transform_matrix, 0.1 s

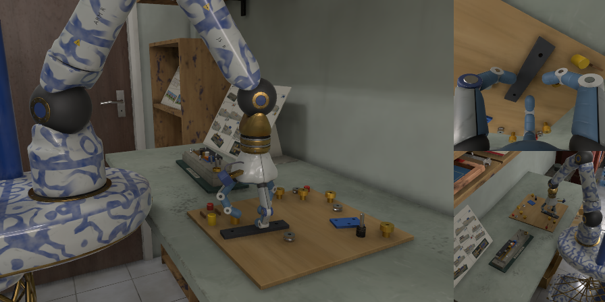R 389 -181 34, 0 5 -100, 12 99 5, 46, tips 0 -31 133, 27 16 132, -27 16 133. Base. Camera 39 -784 351, 42 87 -24, 90 -44 -1
matrix: -0.993 0.115 0.001 0.389 0.115 0.992 0.052 -0.181 0.005 0.052 -0.999 0.034; gripper: 0.046; thumb: 0.000 -0.031 0.133; index: 0.027 0.016 0.132; middle: -0.027 0.016 0.133
base: 0.000 0.000 0.000

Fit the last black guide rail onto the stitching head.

matrix: -0.993 0.117 0.001 0.390 0.117 0.992 0.049 -0.181 0.005 0.049 -0.999 0.032; gripper: 0.047; thumb: 0.000 -0.032 0.133; middle: -0.027 0.016 0.132
